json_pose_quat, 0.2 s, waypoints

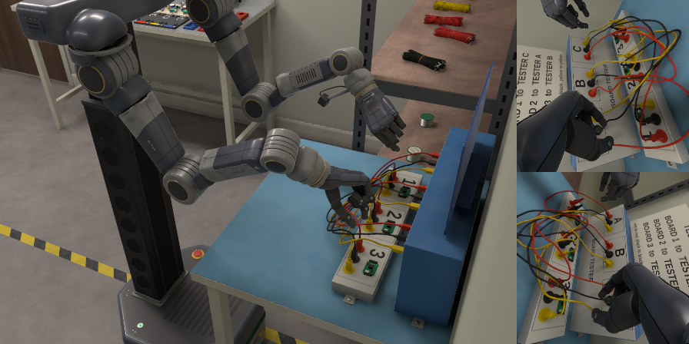R 630 -154 163, 48 -16 -86, 44 89 8, 9, tips 15 30 124, 15 64 126, 7 44 74, -10 41 66, -21 39 60. L 624 150 160, 54 28 -79, -44 90 2, 8, tips 14 -30 124, 15 -63 125, 7 -43 73, -10 -40 65, -22 -39 58. Base. Camera 850 -964 896, -39 70 -59, 89 45 -5
{"right": {"position": [0.630, -0.154, 0.163], "rotation": [0.261, 0.230, 0.937, -0.022], "gripper": 0.009, "thumb": [0.015, 0.030, 0.124], "index": [0.015, 0.064, 0.126], "middle": [0.007, 0.044, 0.074], "ring": [-0.010, 0.041, 0.066], "little": [-0.021, 0.039, 0.060]}, "left": {"position": [0.624, 0.150, 0.160], "rotation": [0.313, -0.208, 0.923, 0.083], "gripper": 0.008, "thumb": [0.014, -0.030, 0.124], "index": [0.015, -0.063, 0.125], "middle": [0.007, -0.043, 0.073], "ring": [-0.010, -0.040, 0.065], "little": [-0.022, -0.039, 0.058]}, "base": [0.000, 0.000, 0.000]}

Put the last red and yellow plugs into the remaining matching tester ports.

{"right": {"position": [0.613, -0.167, 0.163], "rotation": [0.234, 0.295, 0.926, -0.023], "little": [-0.021, 0.039, 0.059]}, "left": {"position": [0.608, 0.161, 0.161], "rotation": [0.282, -0.277, 0.916, 0.075], "thumb": [0.015, -0.031, 0.124], "middle": [0.006, -0.043, 0.074], "little": [-0.021, -0.039, 0.059]}}
